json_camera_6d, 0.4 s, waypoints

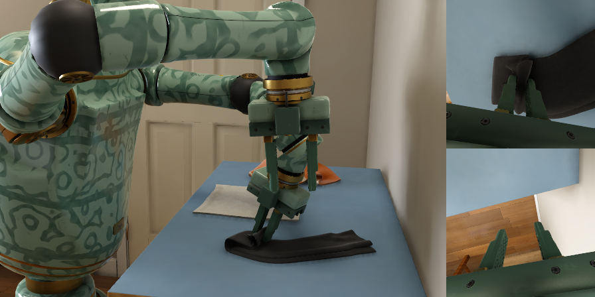R 102 49 773, 8 98 19, 98 -4 -21, 43. L 80 168 1071, -28 87 40, 74 46 -48, 15. Base. Camera 1217, 1 -98 -21
{"right": {"position": [0.102, 0.049, 0.773], "rotation": [0.199, -0.197, 0.960, 0.977, -0.035, -0.210], "gripper": 0.043}, "left": {"position": [0.080, 0.168, 1.071], "rotation": [0.608, -0.162, 0.777, 0.743, 0.462, -0.485], "gripper": 0.015}, "base": [0.000, 0.000, 0.000]}

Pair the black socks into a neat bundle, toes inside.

{"right": {"position": [0.101, 0.049, 0.773], "rotation": [0.199, -0.197, 0.960, 0.977, -0.035, -0.210], "gripper": 0.043}, "left": {"position": [0.083, 0.148, 1.063], "rotation": [0.608, -0.162, 0.777, 0.742, 0.462, -0.485], "gripper": 0.046}, "base": [0.000, 0.000, 0.000]}
